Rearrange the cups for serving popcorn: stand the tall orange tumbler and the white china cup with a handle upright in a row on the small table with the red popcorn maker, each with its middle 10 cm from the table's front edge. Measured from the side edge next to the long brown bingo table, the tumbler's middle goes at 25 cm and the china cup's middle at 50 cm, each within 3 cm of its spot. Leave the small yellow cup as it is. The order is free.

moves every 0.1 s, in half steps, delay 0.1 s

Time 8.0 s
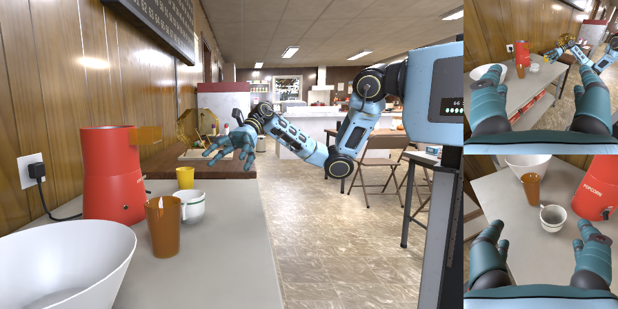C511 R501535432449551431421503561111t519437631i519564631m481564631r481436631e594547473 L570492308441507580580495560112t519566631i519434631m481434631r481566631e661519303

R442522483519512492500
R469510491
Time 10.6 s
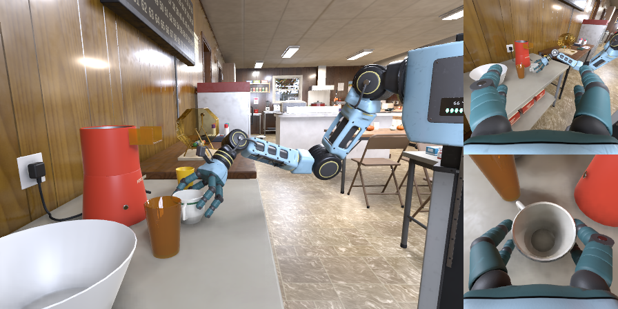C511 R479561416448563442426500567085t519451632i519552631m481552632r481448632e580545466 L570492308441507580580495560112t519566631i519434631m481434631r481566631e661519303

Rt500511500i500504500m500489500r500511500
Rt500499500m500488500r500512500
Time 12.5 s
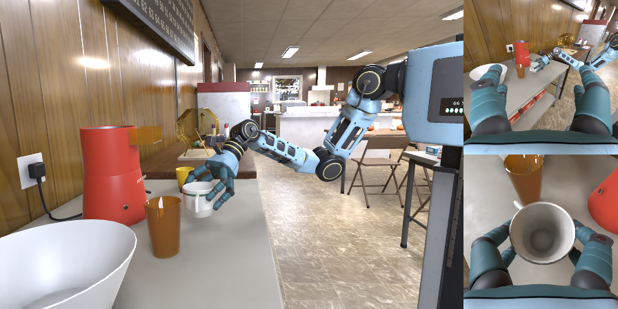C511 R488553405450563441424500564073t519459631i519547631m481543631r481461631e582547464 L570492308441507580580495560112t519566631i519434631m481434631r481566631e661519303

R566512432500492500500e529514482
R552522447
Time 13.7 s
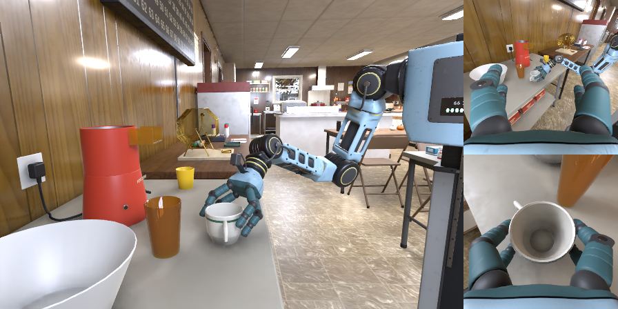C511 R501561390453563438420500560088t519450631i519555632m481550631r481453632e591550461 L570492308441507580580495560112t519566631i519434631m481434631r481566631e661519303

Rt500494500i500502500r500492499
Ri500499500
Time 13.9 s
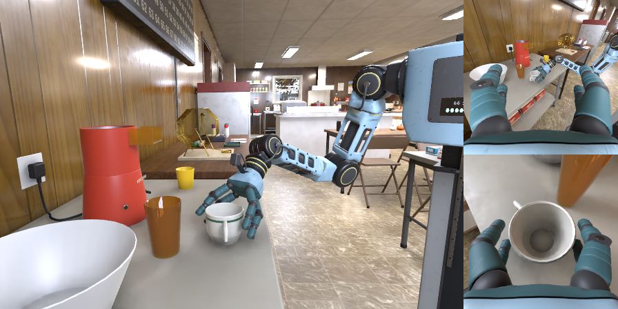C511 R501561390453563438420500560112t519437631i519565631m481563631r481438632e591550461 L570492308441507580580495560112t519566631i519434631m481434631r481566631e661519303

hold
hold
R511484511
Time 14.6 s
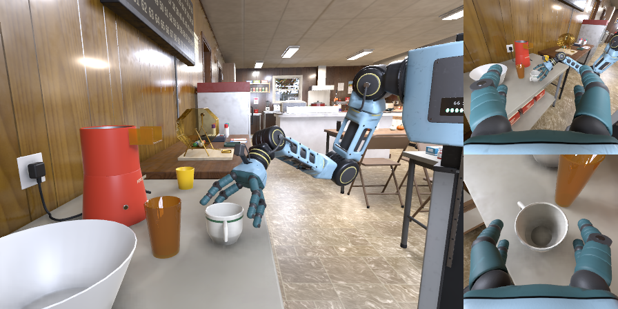C511 R504555394453563438420500560112t519436631i519564631m481564631r481436631e592550463 L570492308441507580580495560112t519566631i519434631m481434631r481566631e661519303

R494418521502500497500t500505500i500496500m500496500r500505500e449486501
R461420498505502497500e414476483
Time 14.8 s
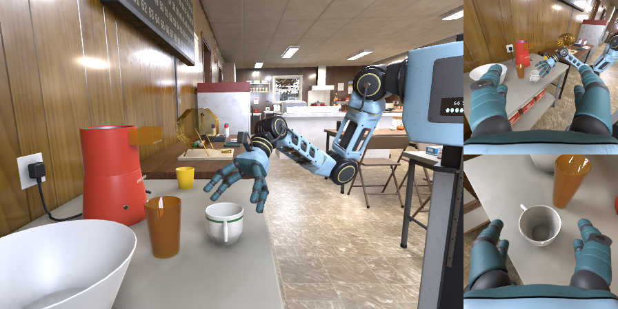C511 R506548397453563438420500560112t519436631i519564631m481564631r481436631e591549465 L570492308441507580580495560112t519566631i519434631m481434631r481566631e661519303

R434426481507502495500t500504500i500496500m500496500e391466468
R411438468507504495500t500504500i500496500m500496500r500504500e382454456
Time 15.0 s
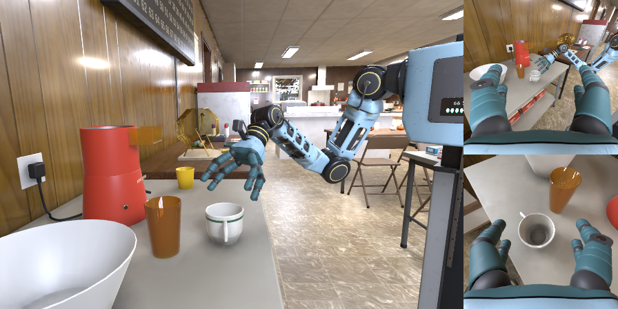C511 R503543397454564439420500560106t519439631i519561631m481561631r481440631e585548464 L570492308441507580580495560112t519566631i519434631m481434631r481566631e661519303

R402452466507504495500i500496500m500496500e390448452
R409468470505504497500t500501500i500498500e411450455
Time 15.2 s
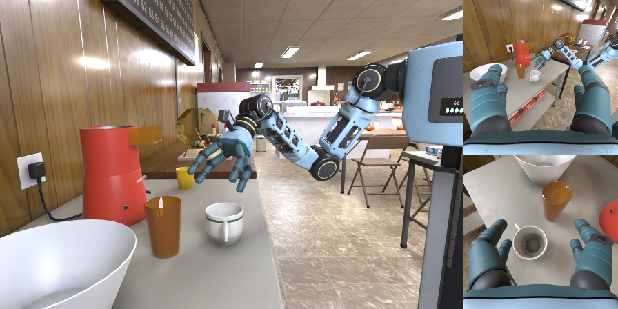C511 R496538395455566440421500561102t519441631i519559632m481559632r481441631e575545461 L570492308441507580580495560112t519566631i519434631m481434631r481566631e661519303

R424480476504502498500t500506501i500491502m500490502r500510502e434460464
R453490486t500502500i500497500m500497500r500503500
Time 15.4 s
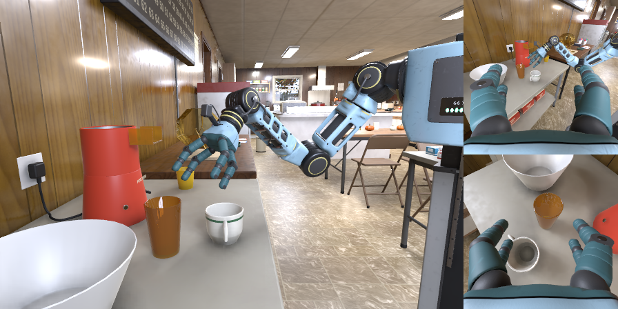C511 R486535391455569443421500562098t519443631i519557632m481557632r481444632e567540457 L570492308441507580580495560112t519566631i519434631m481434631r481566631e661519303

Rt500507501i500490501m500490501r500510501
Rt500498499i500503498m500504498r500496498
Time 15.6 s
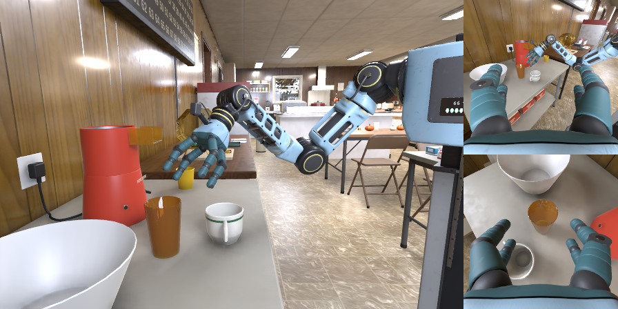C511 R482534390455569443421500562090t519446632i519553632m481552632r481448632e563537455 L570492308441507580580495560112t519566631i519434631m481434631r481566631e661519303

Ri500504499m500505499r500495499
R503498500
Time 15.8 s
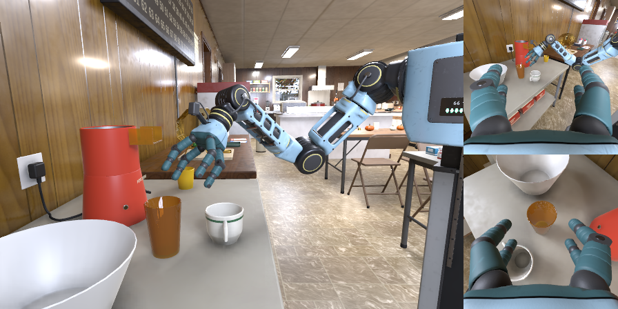C511 R482534390455569443421500562089t519447632i519552632m481552632r481449632e562537454 L570492308441507580580495560112t519566631i519434631m481434631r481566631e661519303

hold
R498510493
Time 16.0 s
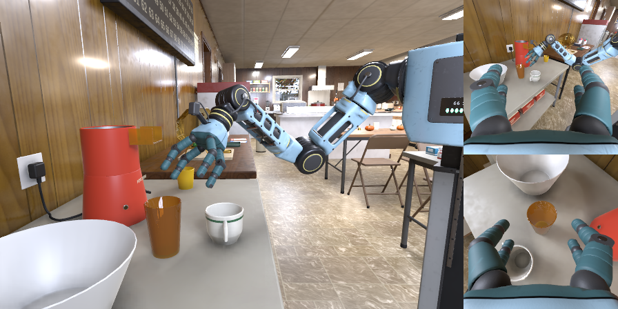C511 R482534390455569443422500562094t519445631i519555631m481555631r481445631e562537454 L570492308441507580580495560112t519566631i519434631m481434631r481566631e661519303

R490530484
R479552471
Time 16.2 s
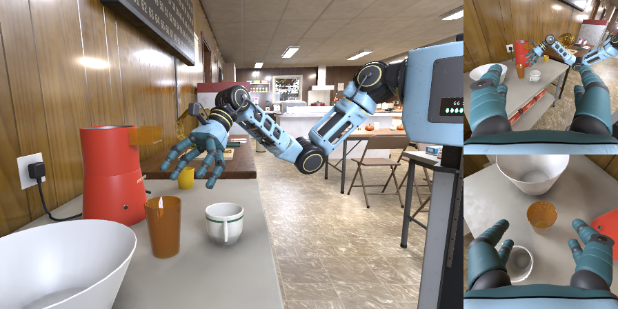C511 R481535390455569443421500562095t519445631i519555631m481556631r481444631e562537454 L570492308441507580580495560112t519566631i519434631m481434631r481566631e661519303

R470572461
R466580456t500502500i500498500m500498500r500502500e500504462
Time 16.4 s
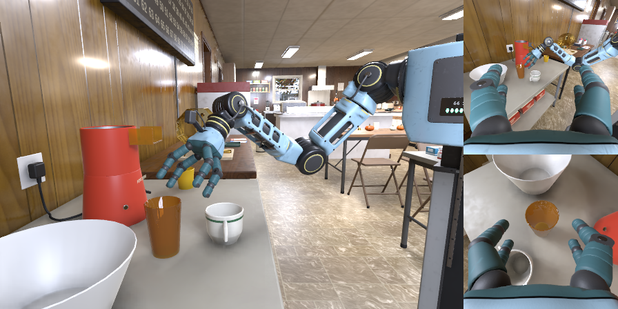C511 R479540387455569443421500562095t519445631i519555631m481556631r481444631e562537453 L570492308441507580580495560112t519566631i519434631m481434631r481566631e661519303

R466580456t500506501i500492501m500492501r500508501
R472568461t500511500i500491500m500491500r500510500
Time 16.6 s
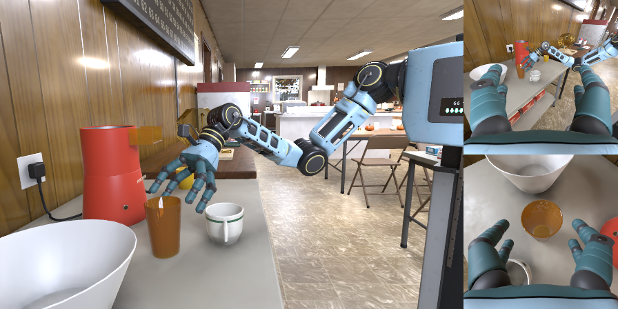C511 R476547383455569443421500562093t519446631i519555631m481555631r481445631e562538451 L570492308441507580580495560112t519566631i519434631m481434631r481566631e661519303

R479552468t500512500i500490500m500490500r500511500
R486534479t500511499i500491499m500491499r500510499
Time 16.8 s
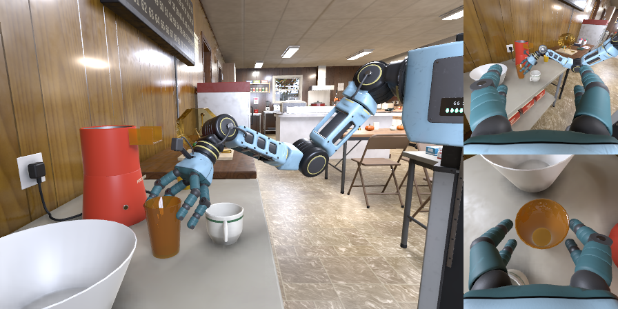C511 R473552380455569443421500562080t519453631i519548632m481549632r481452632e562538447 L570492308441507580580495560112t519566631i519434631m481434631r481566631e661519303

R493518489t500512499i500490499m500490499r500510499
Rt500512500i500489500m500489500r500511500
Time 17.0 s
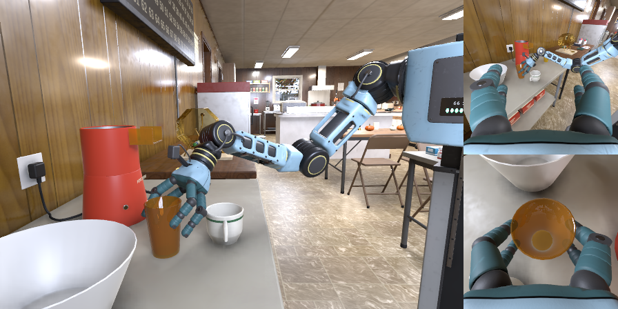C511 R472555378455569443421500562070t519458631i519545632m481545632r481456631e562537446 L570492308441507580580495560112t519566631i519434631m481434631r481566631e661519303

Rt500512500i500488500m500488500r500512500
Rt500500501i500497500m500488500r500512500
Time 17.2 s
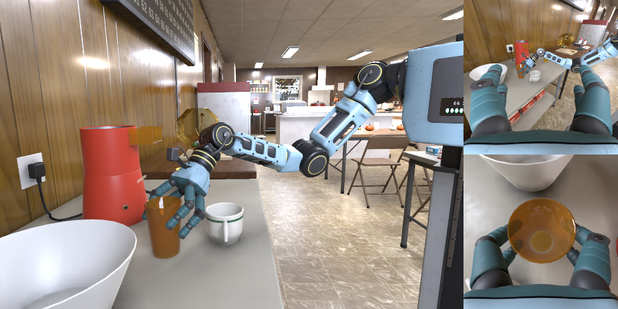C511 R472556378455569443421500562056t519466631i519538631m481538631r481464631e561537445 L570492308441507580580495560112t519566631i519434631m481434631r481566631e661519303

Rt500501500i500497500m500499500r500501500
R503494500t500505499i500492499m500495499r500505499
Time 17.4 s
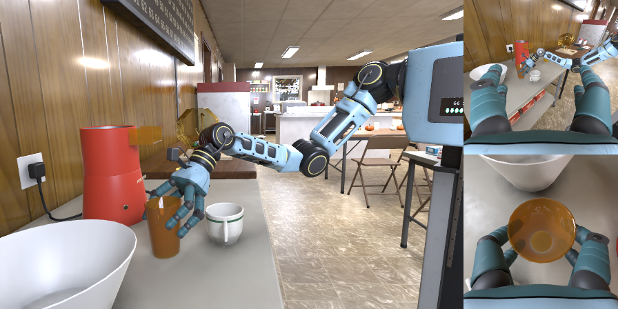C511 R472556378455569443421500562056t519466631i519538631m481535632r481466632e561537445 L570492308441507580580495560112t519566631i519434631m481434631r481566631e661519303

R503484500t500510498i500486498m500490498r500510498
R503468500t500510498i500485498m500488498r500513498
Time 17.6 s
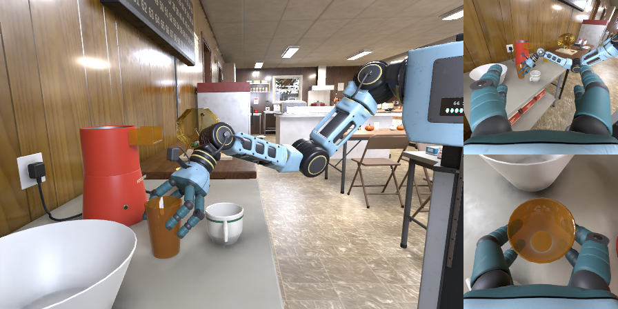C511 R472556378455569443422500562054t519467631i519537631m481535631r481466631e561537445 L570492308441507580580495560112t519566631i519434631m481434631r481566631e661519303

R502452501r500512498
R502452501e487488490
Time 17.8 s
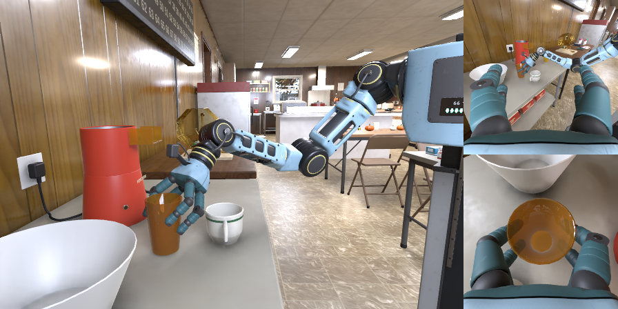C511 R472553378455569443422500562053t519467631i519536631m481534631r481467631e561537445 L570492308441507580580495560112t519566631i519434631m481434631r481566631e661519303

R503466502
hold
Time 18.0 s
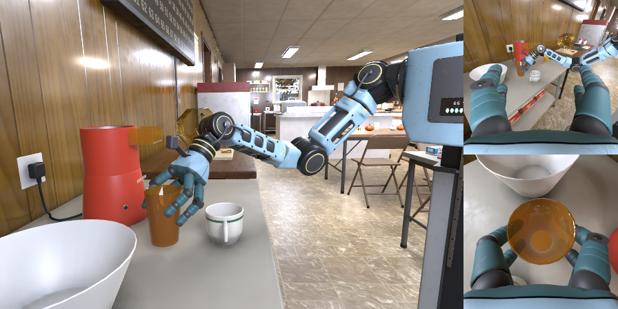C511 R472549378455569443422500562053t519467631i519536631m481534631r481467631e560536445 L570492308441507580580495560112t519566631i519434631m481434631r481566631e661519303

hold
hold
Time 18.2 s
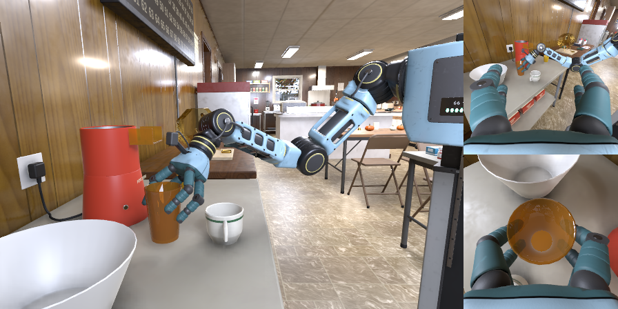C511 R472548378455569443422500562053t519467631i519536631m481534631r481467631e560536445 L570492308441507580580495560112t519566631i519434631m481434631r481566631e661519303

R503498500
R502498504
R500498526500502500500
R501496554500506500500
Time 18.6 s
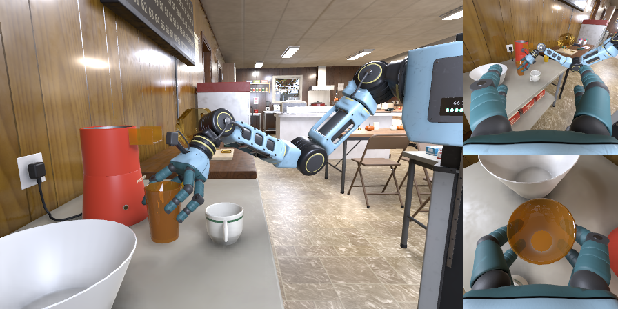C511 R472548378455569443422500562053t519467631i519536631m481534631r481467631e560536445 L570492308441507580580495560112t519566631i519434631m481434631r481566631e661519303

R506496586500510500500
R512496608500512500500e527518559
